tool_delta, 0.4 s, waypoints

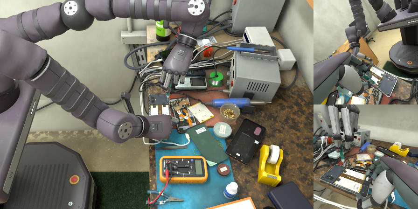R 13 753 522, 3 87 50, 100 -6 4, 38, tips 16 5 134, 14 82 135, 7 35 80, -9 32 70, -22 32 62. L 46 665 623, -8 99 -7, 46 10 88, 3, tips 15 -33 139, 24 -49 140, 7 -54 141, -9 -29 61, -22 -33 54. Camera 1549, 1 78 63, 100 -1 0

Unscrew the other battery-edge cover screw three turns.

R499500501500500500484t498504499i501496499m500500500r500500499l500500500 L500502504500500500497t501493498i499503499m499506497r500500500l500500500
